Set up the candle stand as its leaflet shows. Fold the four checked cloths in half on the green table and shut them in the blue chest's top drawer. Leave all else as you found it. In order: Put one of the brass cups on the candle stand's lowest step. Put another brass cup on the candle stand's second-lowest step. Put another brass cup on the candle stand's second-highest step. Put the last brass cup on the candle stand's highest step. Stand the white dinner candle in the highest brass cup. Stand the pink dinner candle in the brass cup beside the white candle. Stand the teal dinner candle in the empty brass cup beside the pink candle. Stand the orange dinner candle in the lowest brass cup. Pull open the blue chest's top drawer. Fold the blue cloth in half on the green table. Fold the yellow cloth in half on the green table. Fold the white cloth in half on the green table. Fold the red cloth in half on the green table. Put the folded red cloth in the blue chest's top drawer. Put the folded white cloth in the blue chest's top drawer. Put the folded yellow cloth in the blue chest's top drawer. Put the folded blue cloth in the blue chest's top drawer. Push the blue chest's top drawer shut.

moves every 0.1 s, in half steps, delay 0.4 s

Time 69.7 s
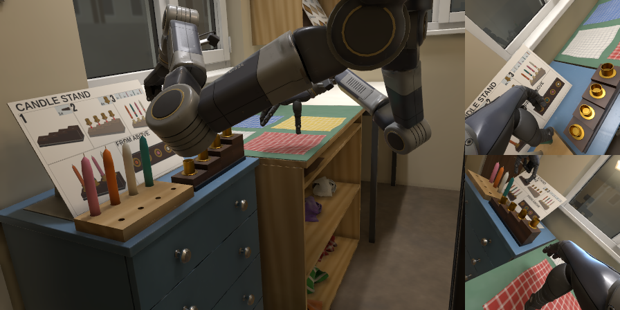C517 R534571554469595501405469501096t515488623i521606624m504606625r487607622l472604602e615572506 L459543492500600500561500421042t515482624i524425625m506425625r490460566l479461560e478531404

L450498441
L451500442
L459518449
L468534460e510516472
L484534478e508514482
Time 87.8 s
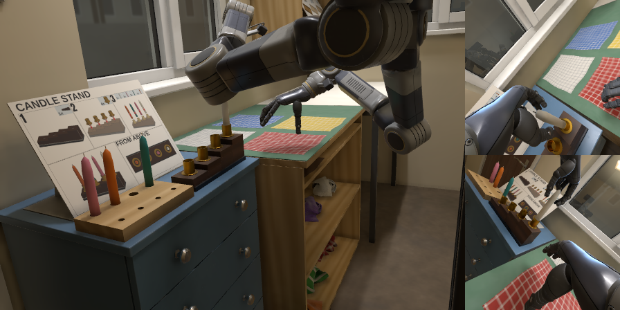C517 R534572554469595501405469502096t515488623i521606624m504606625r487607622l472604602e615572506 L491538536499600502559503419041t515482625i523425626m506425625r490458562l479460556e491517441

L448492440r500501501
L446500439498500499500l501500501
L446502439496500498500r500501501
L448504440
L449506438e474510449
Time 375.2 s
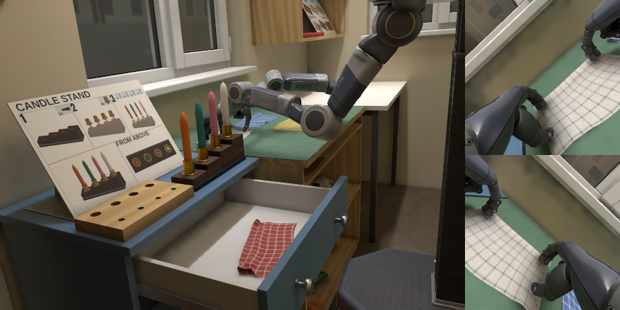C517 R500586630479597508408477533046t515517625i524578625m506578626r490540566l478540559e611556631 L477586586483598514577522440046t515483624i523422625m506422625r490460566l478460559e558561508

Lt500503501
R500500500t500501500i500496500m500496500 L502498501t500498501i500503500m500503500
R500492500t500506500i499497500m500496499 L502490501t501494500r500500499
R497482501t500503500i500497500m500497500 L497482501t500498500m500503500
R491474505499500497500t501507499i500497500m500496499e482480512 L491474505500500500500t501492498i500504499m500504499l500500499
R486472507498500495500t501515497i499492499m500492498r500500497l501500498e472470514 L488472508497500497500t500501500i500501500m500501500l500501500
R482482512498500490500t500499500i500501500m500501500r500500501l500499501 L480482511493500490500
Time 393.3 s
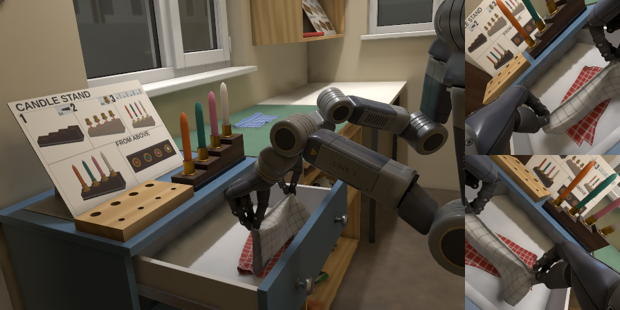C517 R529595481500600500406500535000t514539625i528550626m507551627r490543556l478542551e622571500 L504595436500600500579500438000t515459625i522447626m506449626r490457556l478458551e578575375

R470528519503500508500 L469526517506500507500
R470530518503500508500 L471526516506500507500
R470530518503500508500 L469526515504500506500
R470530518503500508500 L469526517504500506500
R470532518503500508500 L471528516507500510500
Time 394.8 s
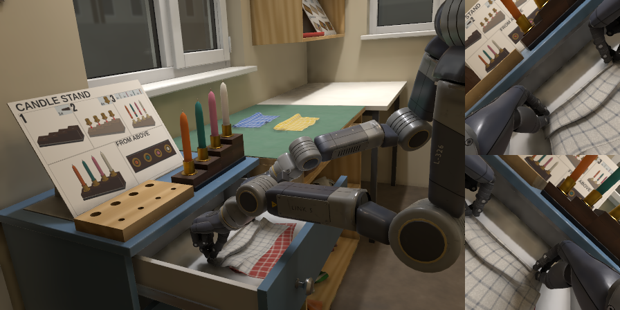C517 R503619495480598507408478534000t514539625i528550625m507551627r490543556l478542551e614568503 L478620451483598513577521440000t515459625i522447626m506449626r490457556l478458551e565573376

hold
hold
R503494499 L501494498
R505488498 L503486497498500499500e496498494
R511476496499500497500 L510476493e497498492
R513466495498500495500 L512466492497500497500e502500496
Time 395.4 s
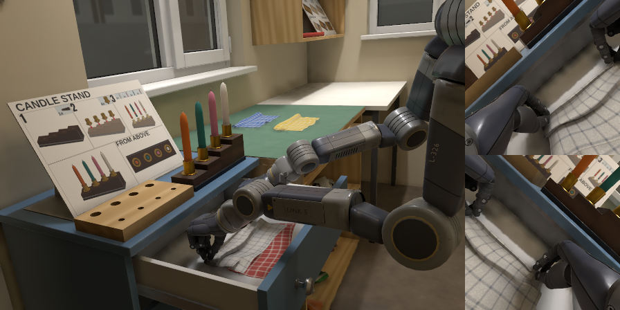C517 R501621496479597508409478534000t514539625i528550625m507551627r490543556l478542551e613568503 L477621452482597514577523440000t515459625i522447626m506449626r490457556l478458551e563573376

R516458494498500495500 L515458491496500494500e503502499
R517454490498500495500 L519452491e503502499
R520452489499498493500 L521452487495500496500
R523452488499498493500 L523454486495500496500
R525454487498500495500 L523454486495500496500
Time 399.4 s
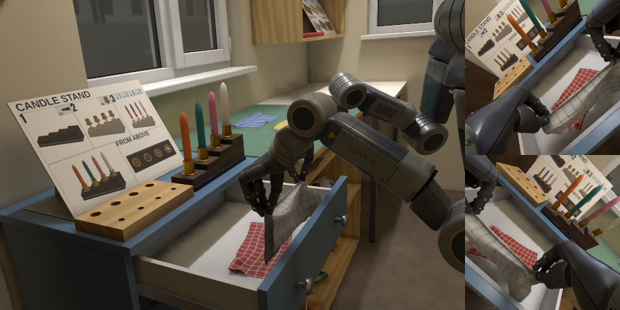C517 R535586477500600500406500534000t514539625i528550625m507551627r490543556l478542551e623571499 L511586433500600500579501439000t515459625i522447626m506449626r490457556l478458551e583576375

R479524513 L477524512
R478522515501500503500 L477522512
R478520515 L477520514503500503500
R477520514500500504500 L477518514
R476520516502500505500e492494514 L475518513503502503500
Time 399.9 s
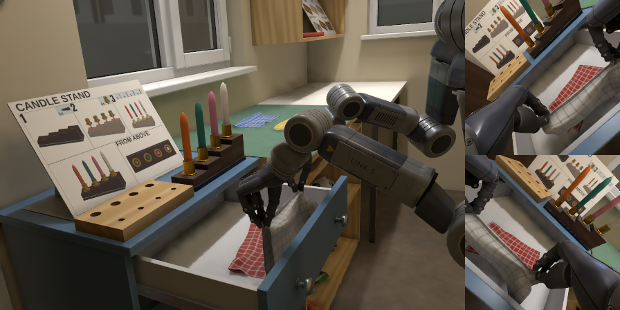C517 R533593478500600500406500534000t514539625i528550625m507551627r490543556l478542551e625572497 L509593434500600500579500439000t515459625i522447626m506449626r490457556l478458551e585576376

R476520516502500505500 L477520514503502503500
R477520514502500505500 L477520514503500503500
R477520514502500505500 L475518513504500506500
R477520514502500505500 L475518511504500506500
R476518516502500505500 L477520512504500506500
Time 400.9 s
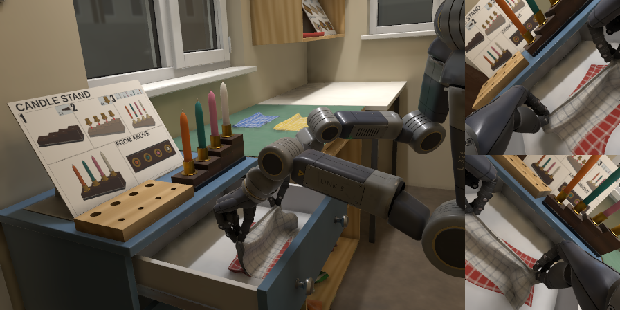C517 R520605486494600502406493534000t514539625i528550625m507551627r490543556l478542551e621570501 L495605441494600504578507438000t515459625i522447626m506449626r490457556l478458551e576575375

R478520516503500508500 L477520512504500506500
R478520515503500508500 L477518512506500507500
R477520514501500507500 L477520512506500507500e478494495
R477520514502500505500 L477520514504500506500e474494495
R477520514504500506500 L475520513505500504500
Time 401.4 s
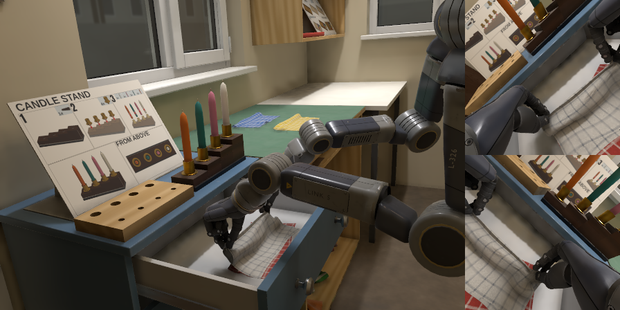C517 R512611490488599504407487534000t514539625i528550625m507551627r490543556l478542551e619569502 L488611445490599508578513439000t515459625i522447626m506449626r490457556l478458551e572575375

R478520515503500508500 L477520512505500504500
R481516513 L478516510504500506500
R482512512500500504500 L481512509
R485508509 L486508507
R493506506501500503500 L491504505502500501500
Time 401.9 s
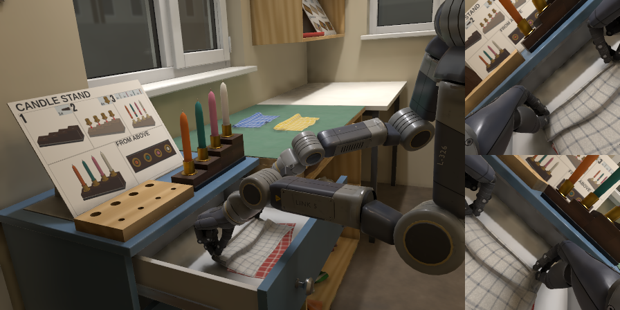C517 R506617493483598507408481534000t514539625i528550625m507551627r490543556l478542551e615568503 L481617449485598512577519439000t515459625i522447626m506449626r490457556l478458551e566574374

R498502504
hold
hold
hold
R500498500t504531486i492487495m498484490r500500501l500500501 Lt503471486i498516493m498514492r500500501l500500501
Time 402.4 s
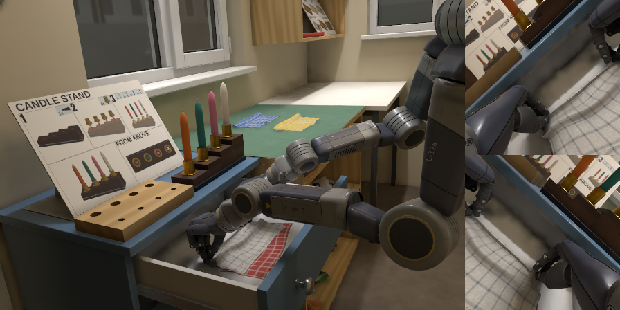C517 R501620496479598507409478534000t514539625i528550625m507551627r490543556l478542551e612567503 L476620452483598514577522440000t515459625i522447626m506449626r490457556l478458551e562572375

R500496500t502515493i495497498m499496495r500500503 L500498500t502487494i501504497m499502496r500501504l500500503
Rt501495498i498510500m500512499r500498507l500499504 L500496500t500507499i501491499m499490499r500502508l500501505
R499496502t502488500i500514500m500515500r500498508l501498505 L500496500t498514500i500487500m499486500r500501505l500502504
Rt501485501i499515500m500514500e493494510 L500496500t498517501i499487500m500486501l500501503
R501496498t500491501i499508500m500506500r500499503l500500502 L499496502t499510501i499493500m500493501r500500502
R500496500m500501499l500500502 Lt500503500m500499500l501500502
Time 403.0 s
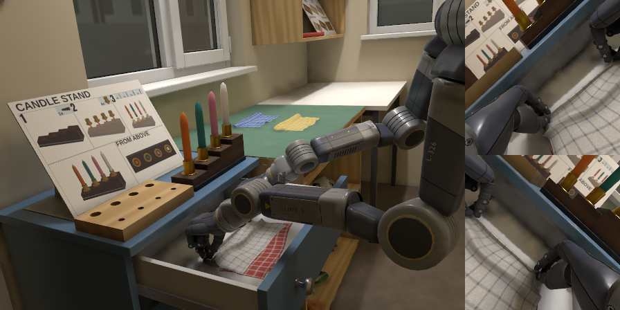C517 R501620496479597508409478534000t513540624i524552626m506553626r490543558l478542552e612567503 L476620452483597514577522440000t517458624i525446626m507447625r490458558l478458553e562572375

R500494500r500500501 L502496501r500500502
R500488500i500499500r500500501 L502490501t500499500r500500502
R503482499t500501500l500500501 L503482499l500500501
R505474498 L503472497r500501501
R506468496l500499501 L506466496l500501501
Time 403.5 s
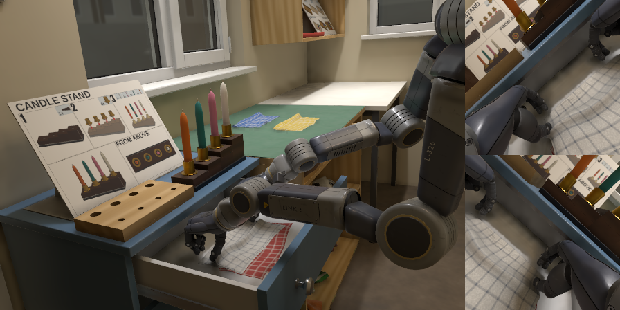C517 R500620497479597508409478534025t515527625i523567626m506567625r490540565l478540558e611567505 L476620452483598514577522440025t515473625i523433625m506433626r490459564l478460557e561572375

R510466493499498497500 L511466494498500499500
R514468493500498496500l501499501 L515468491497500497500
R517470490498500495500 L517470490497500497500i500501500
R518472488498500495500 L519470491497500497500
R517476492500500496500 L517476492497500497500
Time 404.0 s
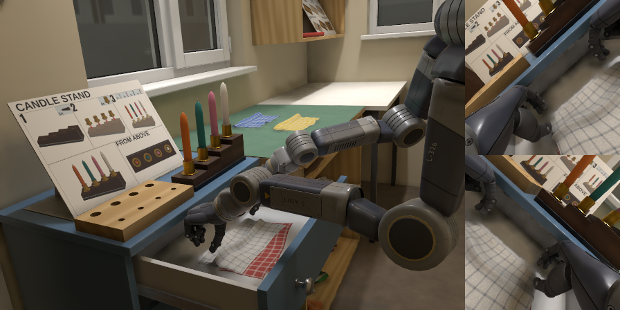C517 R501613496479597507408478534024t515527625i523566626m506566625r490540566l478539559e612566505 L476613452483597514577522440024t515473625i523433625m506434625r490460566l478461559e562572375

R511482494 L511484494497500497500
R506490496499500497500 L506492496
hold
hold
hold
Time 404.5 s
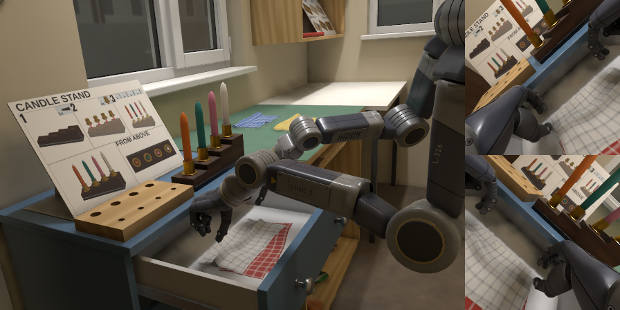C517 R505606494483598506408482533024t515527625i523566626m506566625r490540566l479539560e614566506 L481606449486598511577518439024t515473625i523434625m506434625r490460566l478461559e564573375

R505492498t500492500i500508500m500508500 L505492498t500508500i500492500m500492500
R509482495t500488500i500512500m500511500 L509482495t500512500i500488500m500489500
R515468491e501496507 L515466491498500499500
R522454490499500497500e501494512 L520452489499500497500
R527440488e498494510 L526440485499500497500
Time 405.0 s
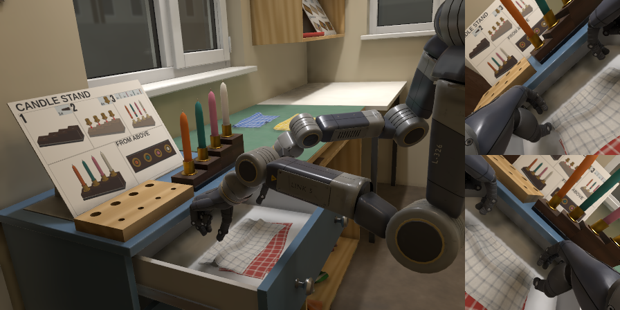C517 R506605494484599506407483533024t515527625i523566626m506566625r490540566l479539560e613566507 L481606449486598511577517439024t515473625i523434625m506434625r490460566l478461559e564573375

R531434483499500497500m500501500 L531434483497500497500m500499500
R536434478499500497500 L535434480
R537438479499500497500 L537438479
R543440477 L544442475
R545444476e496496505 L546444474
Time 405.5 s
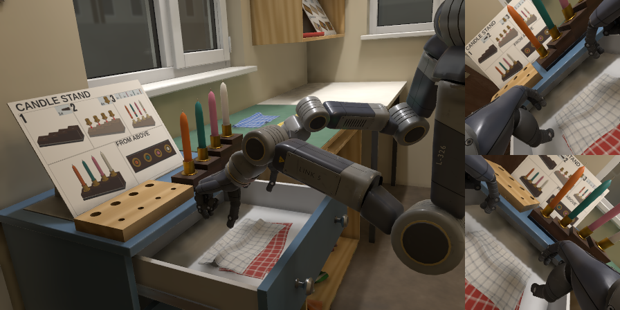C517 R510595491485599505407484534047t515516625i523578626m506577625r490540566l479539560e614566508 L485595447487599510578516439047t515484625i523422625m506423625r490460566l478461559e565573374

R543452477e495494507 L543450477
R537460479 L537458481
R526470485 L526472485
R516482489 L517484490
R507492494 L508492497
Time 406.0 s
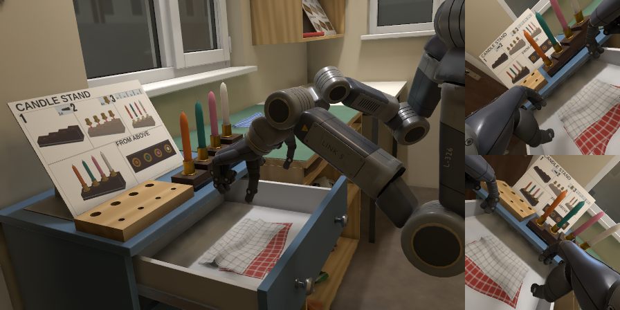C517 R522577485486599505407485534048t515515625i523578626m506578625r490540566l479539560e615566508 L497577440488599509578515439048t515485625i523422625m506422625r490460566l478461559e569574374

L503496499
hold
hold
hold
hold
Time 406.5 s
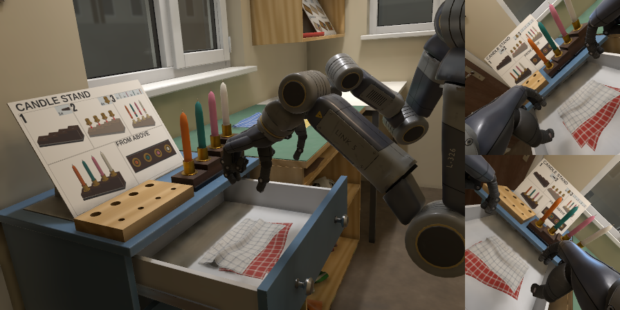C517 R527571482486599505407486534048t515515625i523578626m506578625r490540566l479539560e614565509 L502572437488599509578515439048t515485625i523422625m506422625r490460566l478461559e570574374

B500497500
B501491500
B502485500
B502479500
B502474500
R504498502 B503468501
B503463501
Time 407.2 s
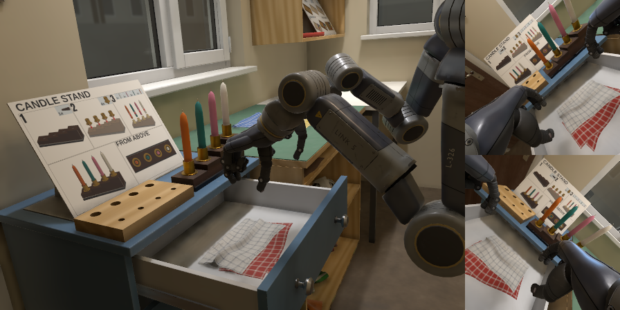C517 R527571483487599505407486534048t515515625i523578626m506578625r490540566l479539560e615565510 L503572438489599509578515439048t515485625i523422625m506422625r490460566l478461559e570574376

B504457500
B505453500
B505448500
B505444500
B505441501
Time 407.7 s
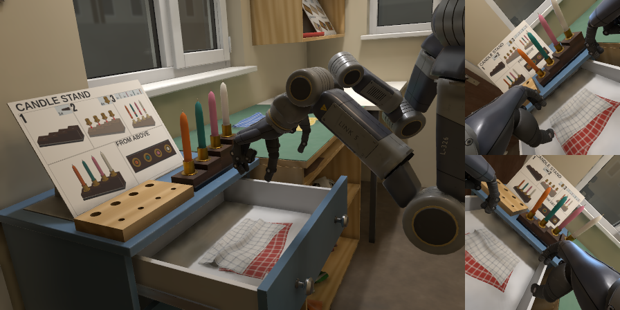C517 R532571495487599505407486533048t515515625i523578626m506578625r490540566l479539560e620565525 L507572451489599509578515439048t515485625i523422625m506422625r490460566l478461559e576574390

B506438501
B506435501
B506432500
B506430500
B506429501
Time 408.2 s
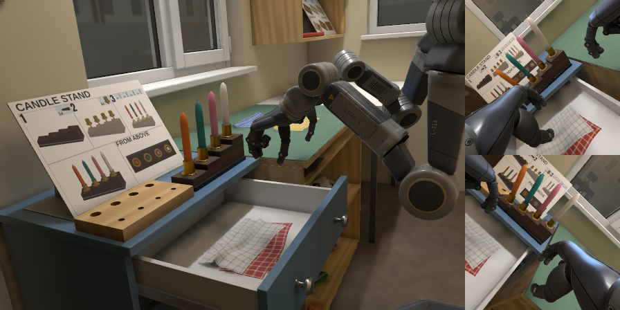C517 R543571525487599505407486533048t515515625i523578626m506578625r490540566l479539560e630565553 L519572481489599509578515439048t515485625i523422625m506422625r490460566l478461559e586574418

B507429501
B507429500
B506429500
B506429501
B507430501
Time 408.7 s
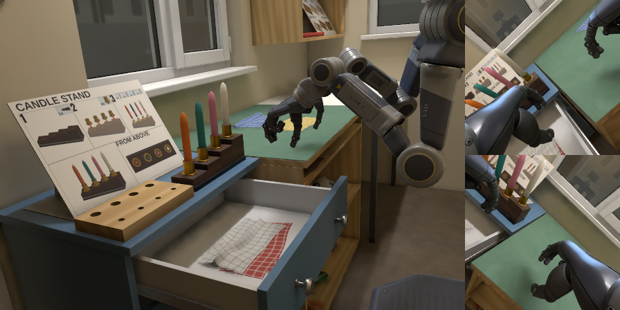C517 R556571561487599505407486533048t515515625i523578626m506578625r490540566l479539560e643565588 L532572516489599509578514439048t515485625i523422625m506422625r490460566l478461559e600574453

B507432501
B506435500
B505438500
B505441501
B505444501
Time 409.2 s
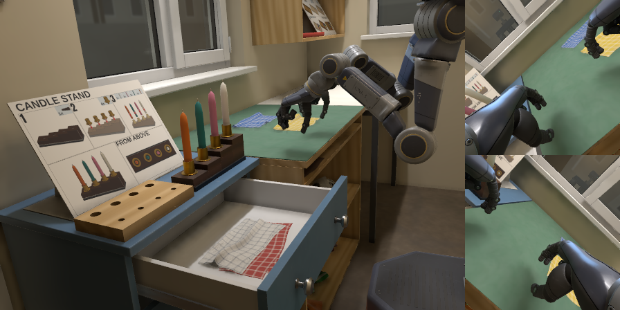C517 R569571594487599504407486533048t515515625i523578626m506578625r490540566l479539560e657565625 L544571549489599509578515439048t515485625i523422625m506422625r490460566l478461559e613574490

B505448500
B505452500
B504457500
B503463501
B503468501
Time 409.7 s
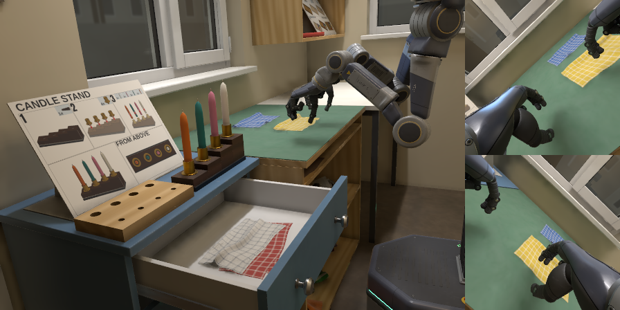C517 R581571627486599504407486533048t515515625i523578626m506578625r490540566l479539560e668565657 L556571582488599509578515440048t515485625i523422625m506422625r490460566l478461559e625574522

B503473500
B502479500
B501485500
B501491500
hold
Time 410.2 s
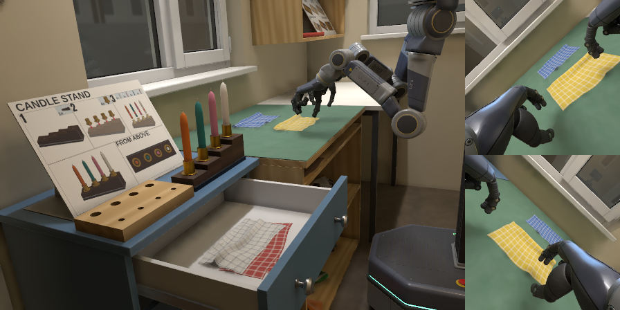C517 R589571650486599504407486533048t515515625i523578626m506578625r490540566l479539560e676565679 L565571605488599509578514440048t515485625i523422625m506422625r490460566l478461559e633574544

hold
hold
hold
hold
R496502505 L496502505
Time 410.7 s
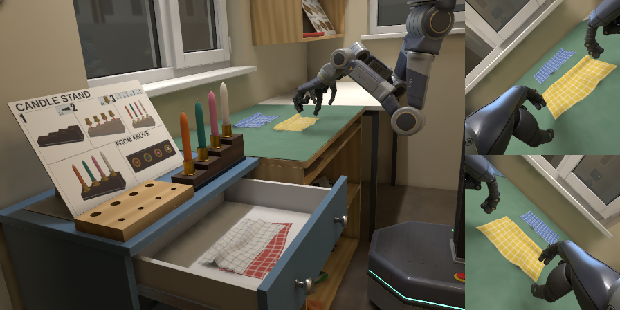C517 R592571658486599504407486533048t515515625i523578626m506578625r490540566l479539560e678565686 L568571613488599509578514440048t515485625i523422625m506422625r490460566l478461559e635574551

R487506510 L488504512
R474510519501500503500 L475510522501500503500
R464514528 L463516530
R455520537503502503500 L455518539503500503500
R450522539502502505500 L450520544
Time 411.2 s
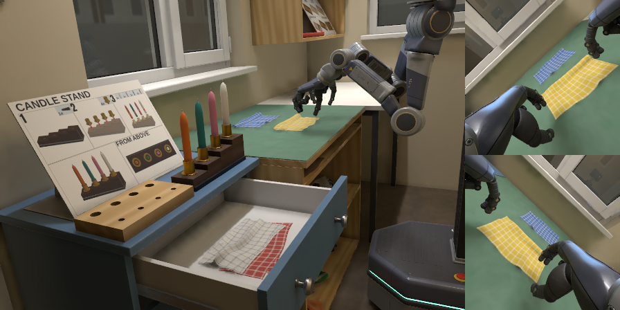C517 R591571658487599504407486533048t515515625i523578626m506578625r490540566l479539560e678565686 L567572613489599509578514440048t515485625i523422625m506422625r490460566l478461559e635574551

R452520536e487488514 L451520542503502503500
R459516530500500504500e486486516 L458516536
R471510522 L472510525503500503500
R484506512501502503500 L485506513
R495502507 L496502505
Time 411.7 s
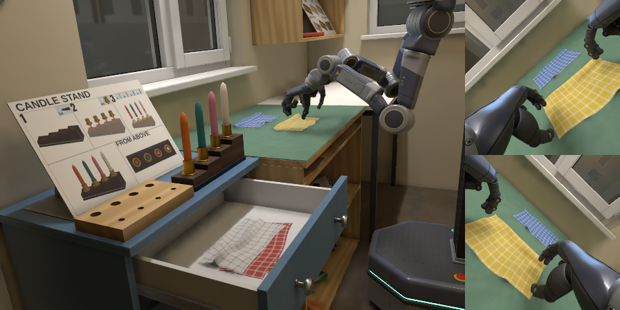C517 R580576667484599506407483533048t515515625i523578626m506578625r490540566l479539560e676564688 L556576623487599510578516440048t515485625i523422625m506422625r490460566l478461559e626572552

hold
hold
hold
hold
L501498498
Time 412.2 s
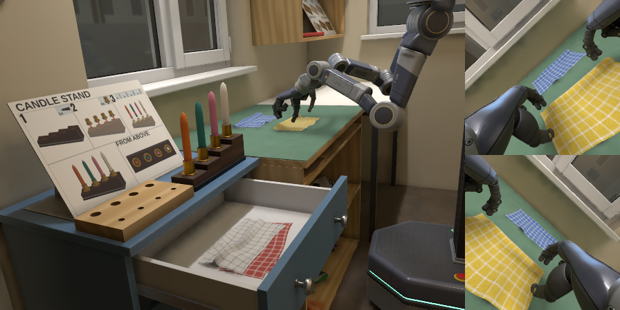C517 R572579672482598506408481534048t515515625i523578626m506578625r490540566l479539560e674561690 L549579629485598511577519440048t515485625i523422625m506422625r490460566l478461559e620570553

hold
L499498497
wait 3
R495498502499500497500t500503500i500498500m500499500 L495498502497500497500t500496500i500501500m500502500
R486498507497500492500t501511498i500494499m500495499r500500498l500501498 L489498506494500493500t501488498i500505499m500506498r500500498l501500499
R477500512495500487500t500503500i500498500m500499500r500500499l500501500 L479500513491500490500t500496500i500502500m500502500r499500500l501500500
